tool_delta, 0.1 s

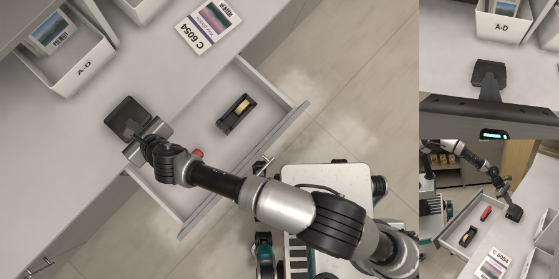R -224 946 161, -49 75 45, 68 1 74, 0. Camera 1917, 0 99 12, 100 0 0

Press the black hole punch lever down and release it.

R495500505499497500500
